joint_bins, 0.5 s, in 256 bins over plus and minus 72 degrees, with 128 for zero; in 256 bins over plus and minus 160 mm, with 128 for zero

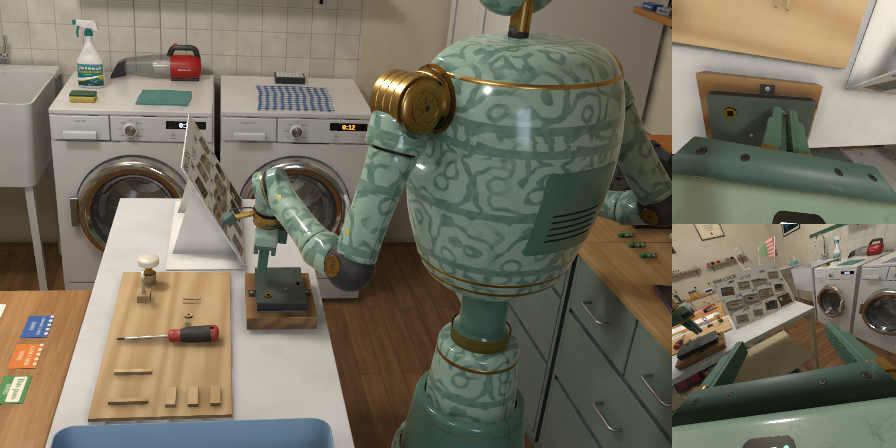R joints -35 22 8 117 -78 37 -103, 332 -237 196, 80 58 -14, 58 -81 -1, 110. L joints -2 16 5 110 57 -115 98, 366 328 94, 20 -3 -98, 83 -52 19, 8. Torso joints 486. Base. Camera -981 1098 910, 74 -53 -41, -56 -83 6

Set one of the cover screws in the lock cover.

128 128 128 128 128 128 128 255 141 104 120 118 120 95 178 13 128 128 128 128
